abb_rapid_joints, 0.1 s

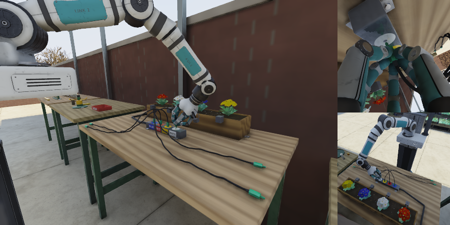R joints 23 69 70 34 72 -145, 614 -92 885, -15 64 -75, -16 73 66, 12, tips 0 -18 144, 13 -4 147, 7 10 147, -8 10 146, -13 -4 147. Torso joints 791. Base. Camera 27 -643 1119, 68 70 -22, 72 -70 -3
MoveAbsJ [23.3,68.5,69.8,34.0,72.3,-145.5], vmax, fine, tool0;
g_MoveTo 12.4;
Set_thumb [0.0,-17.6,144.5];
Set_index [12.7,-3.9,147.4];
Set_middle [7.4,10.1,146.8];
Set_ring [-7.6,10.0,146.5];
Set_little [-12.8,-4.1,147.3];
Set_torso [791.1];
Set_base [0.0,0.0,0.0];

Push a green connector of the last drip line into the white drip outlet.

MoveAbsJ [23.2,69.3,69.3,34.4,72.3,-145.5], vmax, fine, tool0;
g_MoveTo 0.0;
Set_thumb [0.0,-11.5,141.4];
Set_index [-14.3,9.1,124.4];
Set_middle [-9.5,-8.0,130.7];
Set_ring [8.2,-7.2,130.6];
Set_little [15.2,8.9,124.3];
